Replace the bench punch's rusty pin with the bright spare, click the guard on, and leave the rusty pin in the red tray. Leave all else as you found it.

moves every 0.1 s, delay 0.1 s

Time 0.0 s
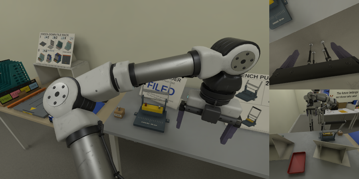C531 R550577311499600500589500455110e463544310

hold
R499500502500498500500
R498500505500496500493
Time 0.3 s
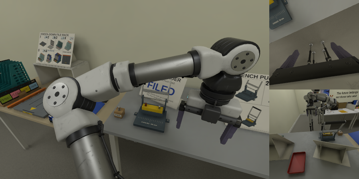C531 R550577311499600500590500456110e463544309

R495501510500491500500
R492502515500486500493
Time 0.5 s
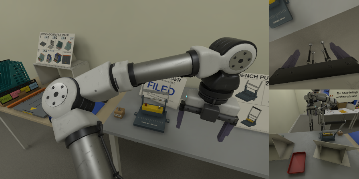C531 R549577313499600500592500461103e462544309

R490502518500483500500
R490501519500482500495
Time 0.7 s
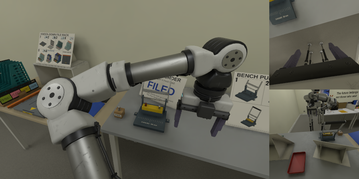C531 R547577317500600500596500473096e460543307

R490502520500482500500
R490502520500482500494e494494491
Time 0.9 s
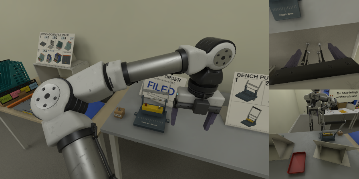C531 R544578321500600499599500487091e458543306

R490502520500481500500e495500496
R490501520501481500494e496510503
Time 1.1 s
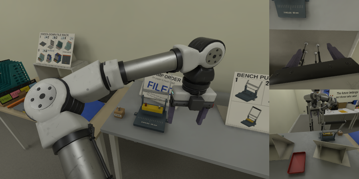C530 R542578326500600499600500501085e457543305

R490502520500482500500
R490502520500482500494
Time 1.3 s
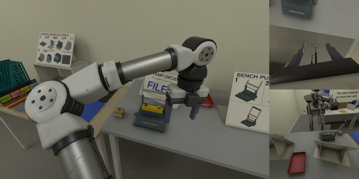C531 R540578330500600499599500515079e457544305

R490502519501482500500
R490502520501482500495
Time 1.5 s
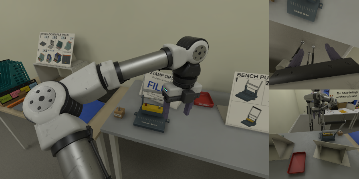C531 R538579333500600499597500525073e456544305

R490502521500482500500
R491502521500482500494
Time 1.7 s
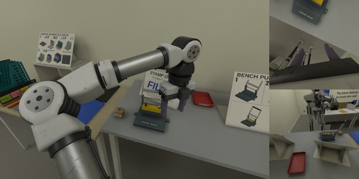C531 R536579339500600500591500542068e456543303

R491503521500481500500e500502502
R491504522500481500495e501503503
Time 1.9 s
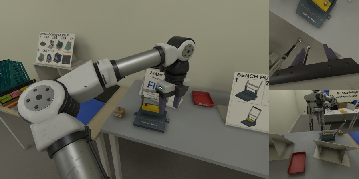C530 R534580344500600499584500554062e456543304

R491504524500482500500
R492504525500482500495
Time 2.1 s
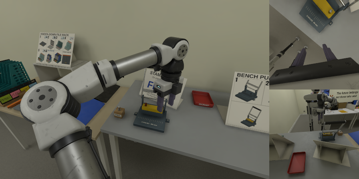C531 R532581349500600499575500566057e456543304

R492505527501482501500e505505508
R493507529501482501496e505514514
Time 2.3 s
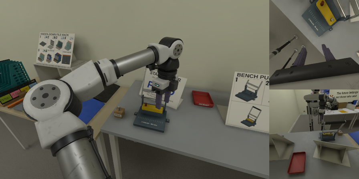C530 R530581355500600500566500575052e457544306

R494510533500482500500
R496512536500482500500
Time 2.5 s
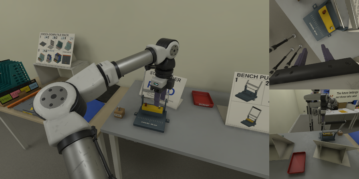C531 R529583360500600499558500582048e458546307

R498513539501483500500
R500516544501484500500
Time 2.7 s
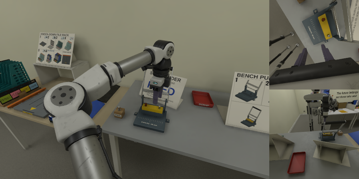C531 R528586370500600500543500590048e462549312

R501515538500488500500
R502511527500493500497
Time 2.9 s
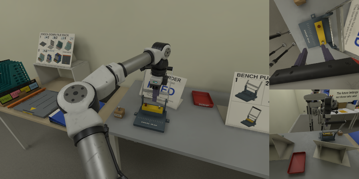C531 R528590379500600499534501594048e467551316

R502506514501497500500
R501502505
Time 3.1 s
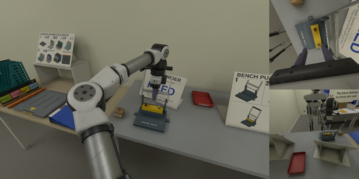C531 R529591383500600499531501595048e469552318

hold
hold
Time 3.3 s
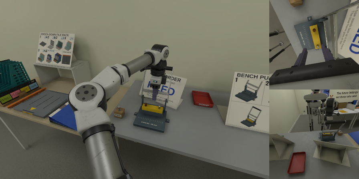C531 R529591383500600500531500595048e469552318

R500500500
hold
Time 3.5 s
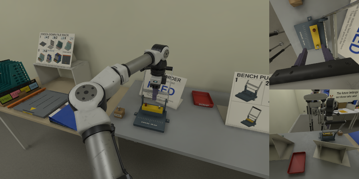C531 R529591383500600500531500595048e469552318

hold
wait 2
R500507502
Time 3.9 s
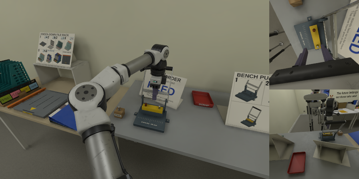C531 R529591383500600500531500595045e469552318

R499515504
R497524507
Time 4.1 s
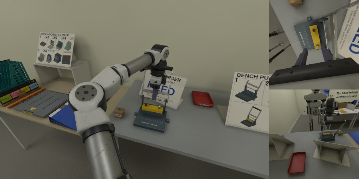C530 R529593384500600500531500595045e469553318

R496529508
R497530506
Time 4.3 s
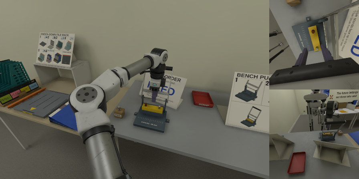C531 R528599385500600500531500595045e468556319

R498527503
R499525501
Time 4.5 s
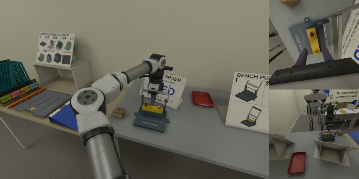C531 R528604386500600500531500595045e468558319

R500522500
R500519500
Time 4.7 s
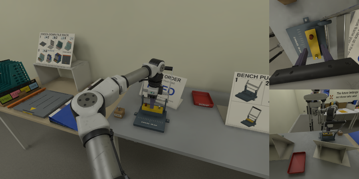C531 R527609387500600500531500595045e467560320

R500515500
R500508500
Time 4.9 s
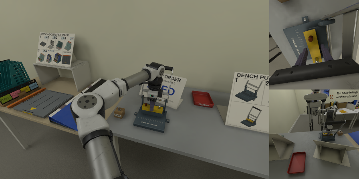C531 R527615387500600500531500595045e466563320

hold
hold
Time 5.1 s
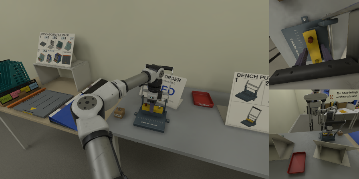C530 R527616387500600500531500595045e466563320

R500501500500500500460
R500501500500500500460
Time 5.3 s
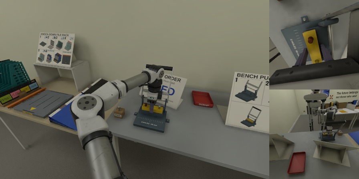C531 R527616387500600500531499595045e466563320

R500500500499500500460
R500500500499500500460
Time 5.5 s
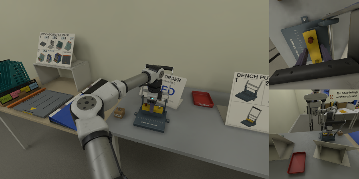C531 R527616387500600500531499595033e466563320

R500500499499500500466
hold
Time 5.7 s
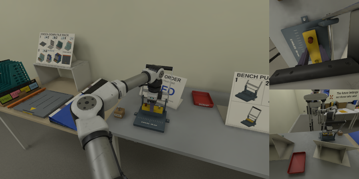C531 R527616386500600500531500595033e466563320

hold
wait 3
R500496500
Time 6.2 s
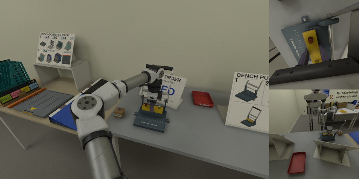C531 R527616386500600500531500595033e466563320

R500492500
R500489499
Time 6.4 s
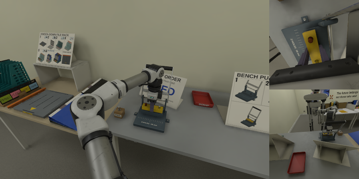C531 R527615386500600500531500595033e466563320

R500487500
R500486500
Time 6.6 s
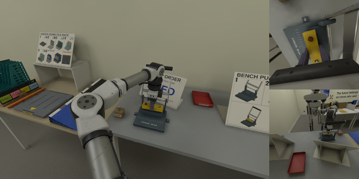C531 R527611386501600500531500595033e466561320

R500485500
R500481500
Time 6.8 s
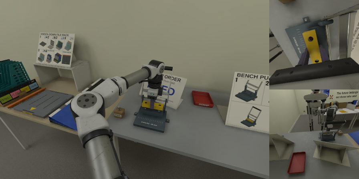C531 R527608386500600500531500595033e467560320

R499477497
R495478484
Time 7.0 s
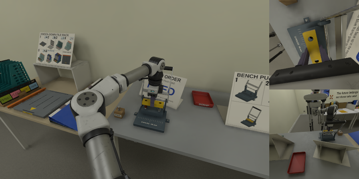C531 R527603386500600500531500595033e467558319

R490484470
R487500464
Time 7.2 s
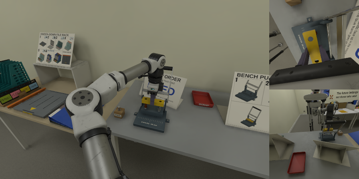C531 R525600380500600500531500595033e463555315

R489519466
R494537479
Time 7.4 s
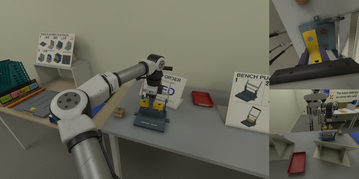C530 R523603372500600500531500595033e456556311

R498545492
R500537499500500500500
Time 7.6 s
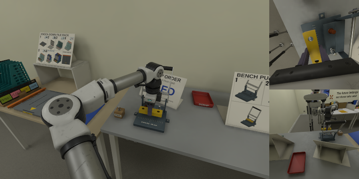C531 R522613370500600499531501595033e454560311

R500523500
R500510500
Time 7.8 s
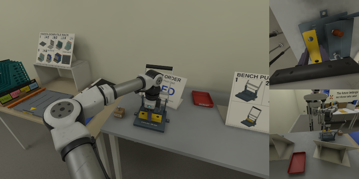C531 R522618370500600500531500595033e453562311

R500503500
hold
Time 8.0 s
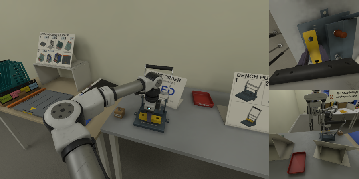C531 R522619370500600500531500595033e453563311

hold
R500505500
R500510500
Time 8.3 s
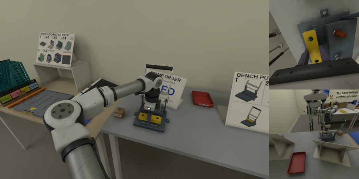C531 R522619370500600500531500595033e453563312

R500511500
R500509500500500500513
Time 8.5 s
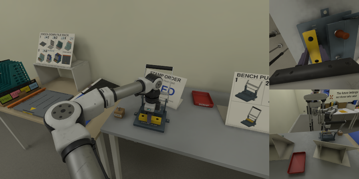C531 R522622370500600500531500595033e453564312

R500505500
hold
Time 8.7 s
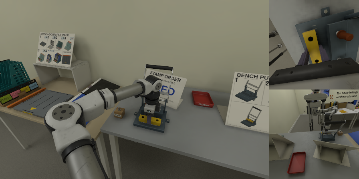C531 R522624370500600500531500595033e453565312

hold
hold
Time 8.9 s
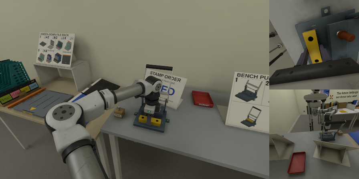C531 R522624370500600500531500595045e453565312

R500500500
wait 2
R500493500
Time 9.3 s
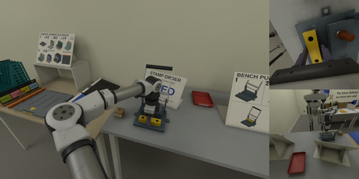C531 R522624370500600500531500595046e453565312

R500484500
R500471500
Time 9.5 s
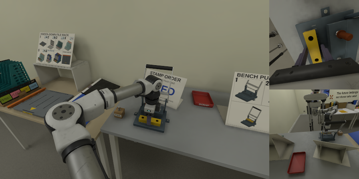C531 R522621370500600500531500595046e453563312

R499461502500500500496
R497459511
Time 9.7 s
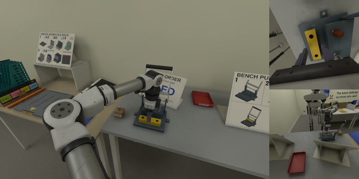C531 R522612370500600500531500595046e454560311

R495465523500500500488
R493481534
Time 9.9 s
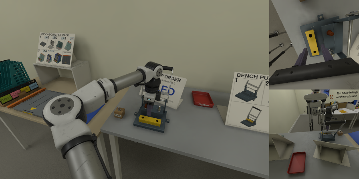C530 R521606374500600500531500595046e455558311

R492496539500500500487
R492502532
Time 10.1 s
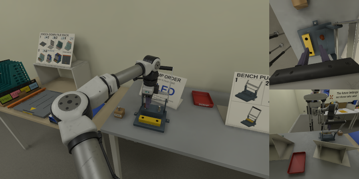C531 R520602382501600500531500595032e459557314

R495502521
R498501510
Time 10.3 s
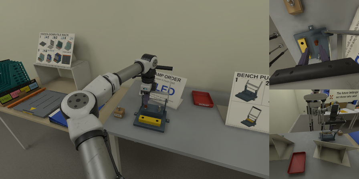C531 R518603388501600500531500595032e463558316

R499501503
hold
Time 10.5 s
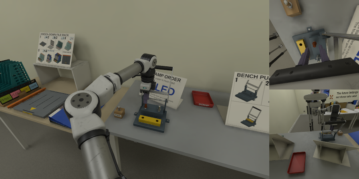C531 R518603389501600500531500595032e464558318

hold
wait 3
R500505500500500500497
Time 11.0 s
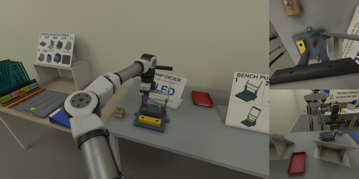C531 R518603389500600500531500595032e464558318

R500510501500500500495
R500514501
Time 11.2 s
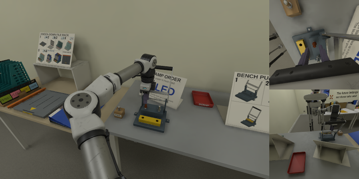C531 R518604389500600500531500595032e464559318

R501516501
R501515500
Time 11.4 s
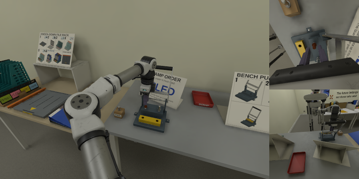C531 R518608390500600500531500595027e463561318

R500511500
R500506500
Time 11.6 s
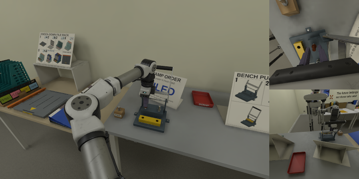C531 R518611390500600500531500595027e463562318

R500502500
hold
